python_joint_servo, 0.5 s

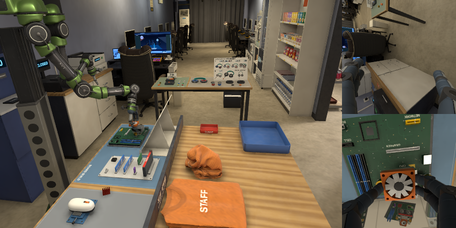R joints -20 20 63 -29 -109 -50, 529 -110 927, 1 3 -100, 40 92 3, 51, tips 0 -34 145, 12 34 146, -12 34 146. L joints 67 -6 123 0 -106 -1, 265 636 1122, 32 71 -62, -26 -57 -78, 126, tips 0 75 145, 12 -74 147, -12 -74 147. Torso joints 828. Base. Camera 502 -1632 1624, 18 90 -39, 98 -22 -5
right.servo_j([-0.343, 0.355, 1.098, -0.501, -1.901, -0.875])
right.gripper.move(0.051)
right.move_thumb(0.000, -0.034, 0.145)
right.move_index(0.012, 0.034, 0.146)
right.move_middle(-0.012, 0.034, 0.146)
left.servo_j([1.161, -0.102, 2.150, 0.007, -1.843, -0.013])
left.gripper.move(0.126)
left.move_thumb(0.000, 0.075, 0.145)
left.move_index(0.012, -0.074, 0.147)
left.move_middle(-0.012, -0.074, 0.147)
torso.move(0.828)
base.move(0.000, 0.000, 0.000)

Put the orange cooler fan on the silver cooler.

right.servo_j([-0.344, 0.361, 1.078, -0.498, -1.889, -0.868])
right.gripper.move(0.036)
right.move_thumb(0.000, 0.002, 0.133)
right.move_index(0.012, 0.003, 0.136)
right.move_middle(-0.012, 0.003, 0.136)
